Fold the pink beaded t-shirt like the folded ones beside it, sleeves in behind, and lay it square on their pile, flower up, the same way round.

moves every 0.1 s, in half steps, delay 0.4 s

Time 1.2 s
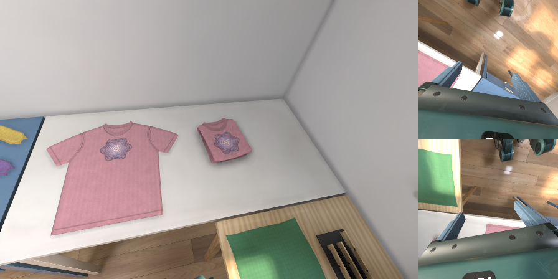C552 R498611237500600501417500445110e564567204 L396596209500600501417500444110e378555138

hold
B503499499
B509498495
B518496490
B528494485
B537492481
B545490478
B551488474
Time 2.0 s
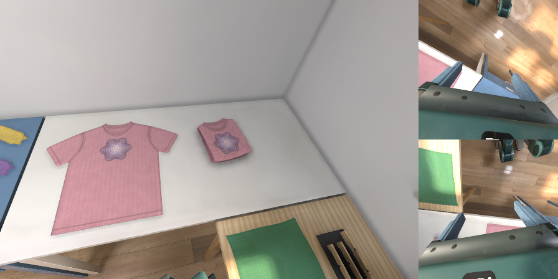C552 R498611239499600501416500445110e564567205 L397596212500600501417500445110e377555140

B556486471
B560485469
B563484467
B565484466
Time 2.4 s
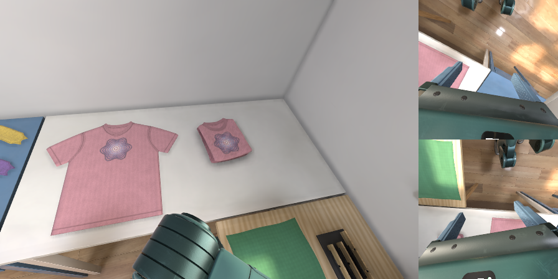C552 R499611254500600501413500451110e563567215 L396596233500600501413500450110e373555160

B565484466
B564484466
B562485467
B559486469
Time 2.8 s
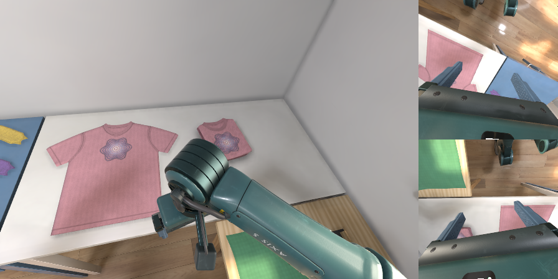C552 R503611277500600501409500459110e563567231 L399596267500600501409500459110e369555195

B555487472
B549488475
B541490478
B533492482
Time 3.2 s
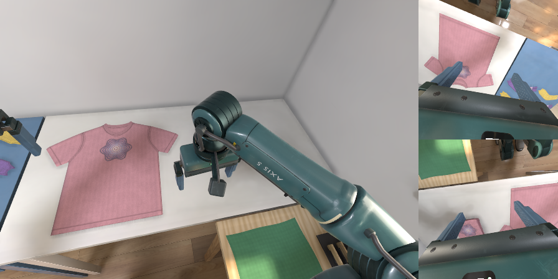C552 R509611298500600501405500468110e565567249 L404596298500600501405500467110e368555233

B525494487
B517496492
B508499496
hold
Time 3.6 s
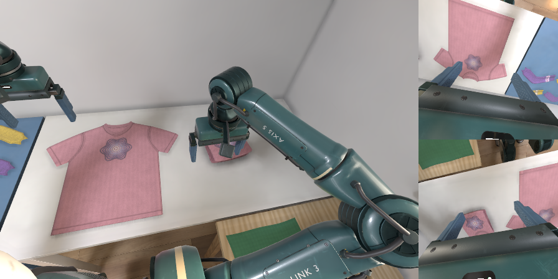C552 R517611318500600501403500476110e568567263 L412596326500600501403500476110e370555262

hold
hold
hold
hold
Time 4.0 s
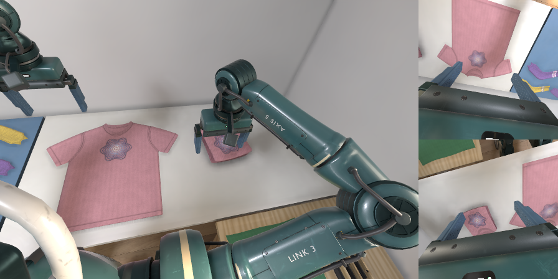C552 R519611323500600501402500478110e569567268 L414596333500600501402500478110e371555273

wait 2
R502500500
R508500500500504502500
R514502503502506504500
R520504505502508504500e511510487
R524506503502510506500e513512483
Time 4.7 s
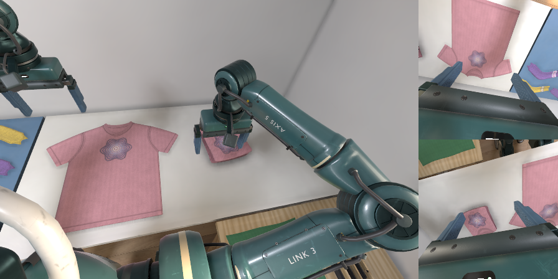C552 R518611322500600501402500478110e569567267 L414596333500600501402500478110e371555273

R528506503504512506500e517522483
R532512506504514508500e521532483
R532514506501516510500e521534483
R532518506501516512500e521538483
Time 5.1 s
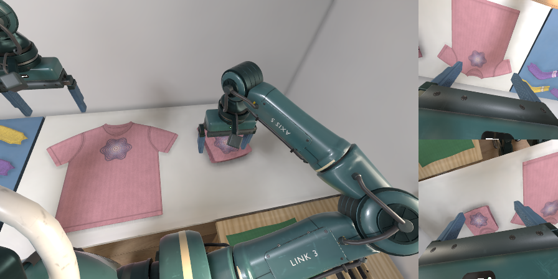C552 R521612323497600502402498482110e570570266 L414596333500600501402500478110e371555273

R530522508501516512500e521544487
R526528509501514514500e520552491
R521532511499512514500e518554495
R513536513499512516500
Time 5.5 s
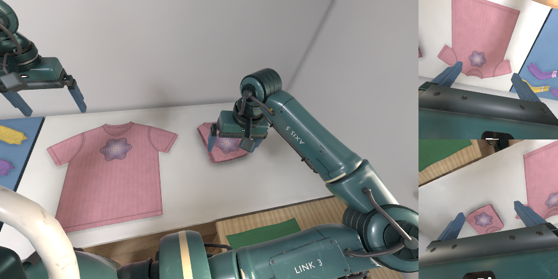C552 R528614324491600504401491493110e575576262 L414596333500600501402500478110e371555273

R505538516499510516500e512558507
R495540520497506514500e507556516
R483540521497502512500e503558528
R475538525497500512500e498554534
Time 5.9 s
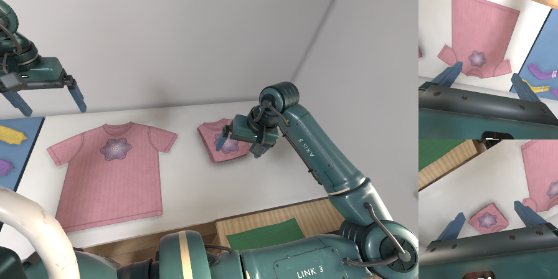C552 R533620326481598506402481503110e579587260 L414596333500600501402500478110e371555273

R465536526497498510500e492552540
R454534528498496506500e488544545 Le500500500
R448528529500494504500e481534553
R438520533502490502500e477526561
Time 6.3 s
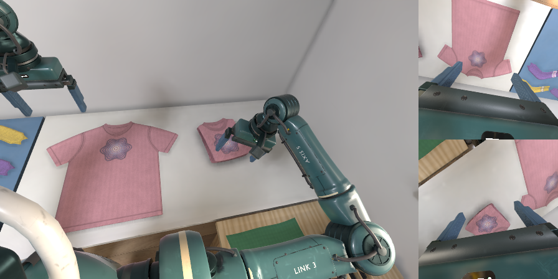C552 R533628329471596506405471508110e581600263 L414596333500600501402500478110e371555273

R436518531502488498500e473516561
R441510527502488494500e471504559
R441504525504488492500e469494556
R443500523507488490500e467486554
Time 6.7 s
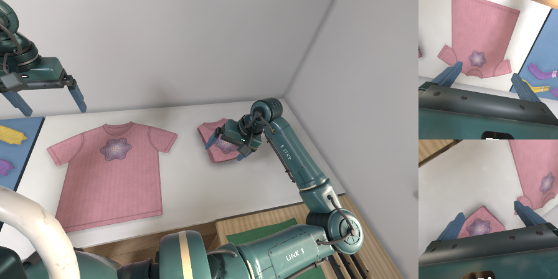C552 R523636336465594504407465506110e578610273 L414596333500600501402500478110e371555273

R447498521507490488500e467480550
R453494522507490486500e468476546
R459490520509490484500e468470538 Le498498500
R465490516511492485500e470470532
